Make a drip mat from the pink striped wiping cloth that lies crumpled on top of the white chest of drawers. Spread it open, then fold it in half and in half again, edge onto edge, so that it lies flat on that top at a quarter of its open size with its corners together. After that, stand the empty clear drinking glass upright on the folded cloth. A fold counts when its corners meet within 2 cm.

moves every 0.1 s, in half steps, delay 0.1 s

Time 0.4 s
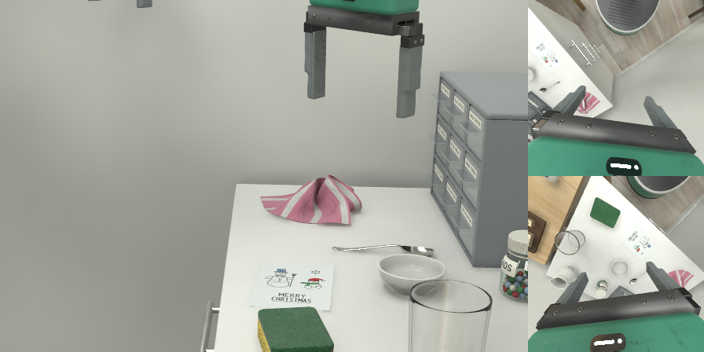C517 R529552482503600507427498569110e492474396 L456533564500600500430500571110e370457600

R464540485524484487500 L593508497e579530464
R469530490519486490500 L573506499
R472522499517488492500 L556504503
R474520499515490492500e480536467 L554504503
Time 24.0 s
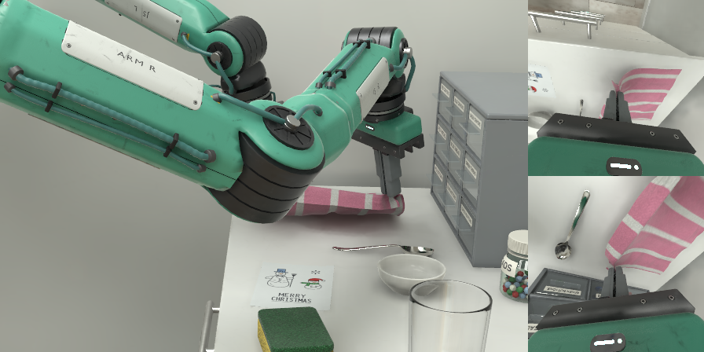C517 R552599556519596520444494582002e504561461 L510599556528596506505493600002e413513585

R498544486492500499500 L496542485
R497538508 L497540508
R496526514 L496526514
R497514506 L495516505
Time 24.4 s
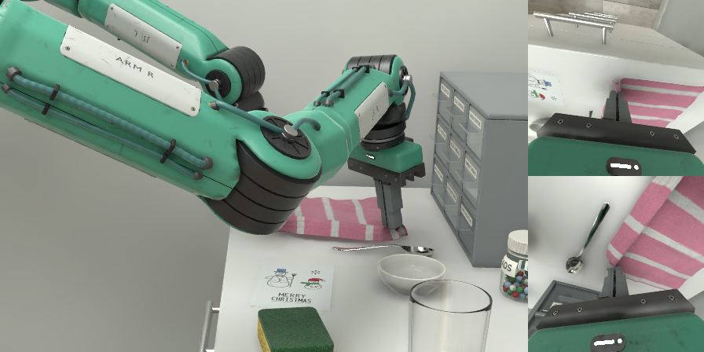C517 R552609551518597513444500583002e503564460 L510609552529596499505500600002e414520583

R498504500 L496504501500500500500
hold
hold
hold
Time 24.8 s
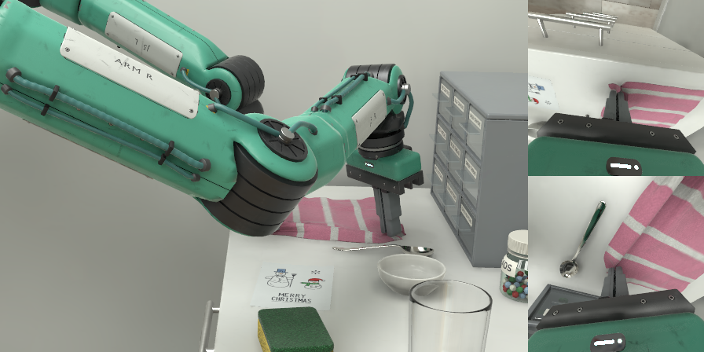C517 R552612552519597513444500583002e502564461 L510611552529596499505500600002e414522583

R498496502500500500540 L498496500500500500540
R498492500500500500540 L498492500500500500540
R498482500500500500540 L496482500500500500540
R498472500500502498521 L496472501500500500520
R496472500500514498500e507486509 L498474502
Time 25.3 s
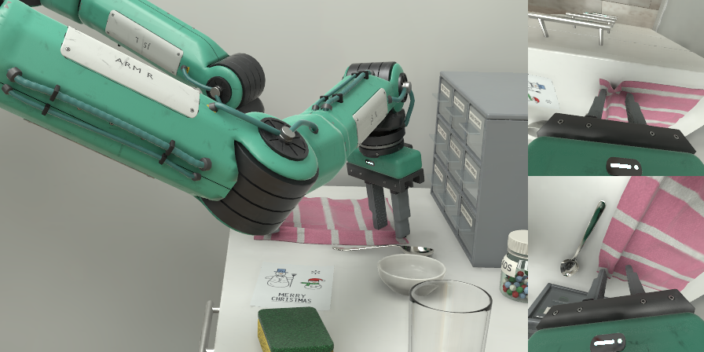C517 R553610552518598513444500583044e502564461 L510610552528596499505500600044e414521584

R498480500500526500500 L498480500
R500486500500534500500 L496486500
R498488500500536500500 L498490500
R496488500500536498500 L498490502
